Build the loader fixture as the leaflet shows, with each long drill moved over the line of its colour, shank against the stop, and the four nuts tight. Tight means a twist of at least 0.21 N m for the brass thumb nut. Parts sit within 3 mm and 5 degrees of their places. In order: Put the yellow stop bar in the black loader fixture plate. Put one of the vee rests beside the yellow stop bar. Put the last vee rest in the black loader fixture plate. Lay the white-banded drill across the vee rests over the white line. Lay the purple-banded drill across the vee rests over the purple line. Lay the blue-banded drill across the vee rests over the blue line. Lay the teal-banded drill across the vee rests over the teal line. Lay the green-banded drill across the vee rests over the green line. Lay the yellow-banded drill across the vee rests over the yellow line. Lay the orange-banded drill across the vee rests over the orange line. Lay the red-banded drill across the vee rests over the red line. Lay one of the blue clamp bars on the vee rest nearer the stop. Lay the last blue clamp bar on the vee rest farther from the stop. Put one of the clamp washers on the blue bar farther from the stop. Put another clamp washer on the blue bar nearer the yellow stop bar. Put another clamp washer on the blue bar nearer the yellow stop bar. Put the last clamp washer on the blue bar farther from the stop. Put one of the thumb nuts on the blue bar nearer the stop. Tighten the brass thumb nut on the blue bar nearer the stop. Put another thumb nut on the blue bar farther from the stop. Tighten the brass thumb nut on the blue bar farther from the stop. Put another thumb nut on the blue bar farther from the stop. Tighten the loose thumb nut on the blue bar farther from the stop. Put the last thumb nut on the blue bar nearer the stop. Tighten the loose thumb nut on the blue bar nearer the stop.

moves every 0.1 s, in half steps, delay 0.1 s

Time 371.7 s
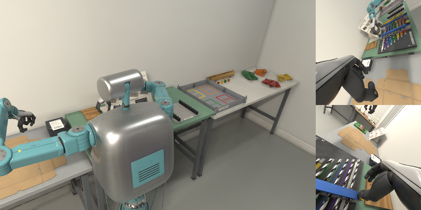C530 R412709591500600499403500477035t515522625i524572625m506572625e506663595 L334682494499600499482499402016t517475606i517431608m506457574e354658410

R442528571503536500500
R447544567503534500500
R455554558503530500500
R463554546501524502500
R472546532501518502500
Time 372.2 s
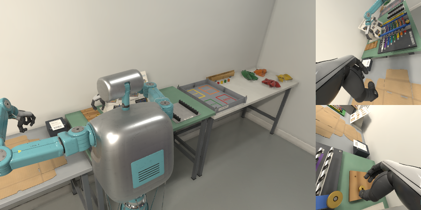C530 R398717609501600500400501508034t515522625i524572625m506571625e492665591 L334682494499600499482499402016t517475606i517431608m506457574e354658410

R480534523501512502500
R489520512500508500500
R495508507
R498502501
hold
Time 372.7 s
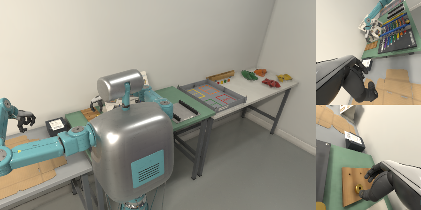C530 R394724614500600499402500519034t515522625i524572625m506571625e485669588 L334682494499600499482499402016t517475606i517431608m506457574e354658410

hold
R503514500503498500500
R504528499
R504538499
R502536499
